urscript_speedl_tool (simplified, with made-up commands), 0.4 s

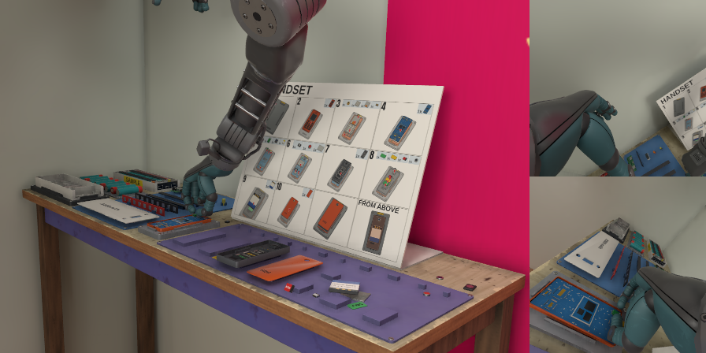R -135 286 1089, -8 100 -1, -63 -4 77, 4, tips 18 33 106, 18 61 108, 7 44 68, -10 40 61. L -177 -149 1178, 0 100 0, -73 0 -69, 96, tips 15 12 123, 21 -106 124, 4 -106 125, -13 -107 122. Base. Camera 296, 0 18 98, 100 -2 0

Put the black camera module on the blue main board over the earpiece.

right: speedl(in_tool([-0.010, 0.001, -0.033, 0.00, 0.00, 0.00]), a=5)
right: rq_move(244)
right: set_thumb([0.000, 0.000, 0.000])
right: set_index([0.000, 0.000, 0.000])
right: set_middle([0.000, 0.000, 0.010])
right: set_ring([0.000, 0.002, 0.004])
left: speedl(in_tool([0.000, 0.000, 0.000, 0.00, 0.00, 0.00]), a=5)
left: rq_move(0)
left: set_thumb([0.000, 0.000, 0.000])
left: set_index([0.000, 0.000, 0.000])
left: set_middle([0.000, 0.000, 0.000])
left: set_ring([0.000, 0.000, 0.000])
set_base([0.000, 0.000, 0.000])
